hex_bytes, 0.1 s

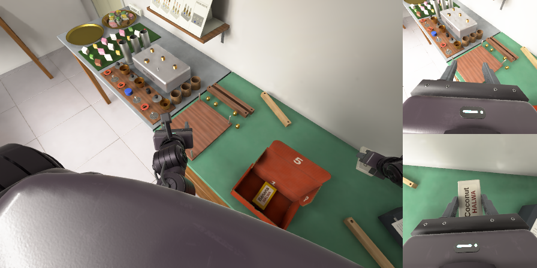R 631 644 267, 35 78 52, 83 0 -55, 55. L -87 527 343, -6 54 84, 100 0 7, 60. Base. Camera 826, 0 86 51, 100 0 0

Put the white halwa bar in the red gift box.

6D77E475E7B47EE86287680080080080080080073F800800800
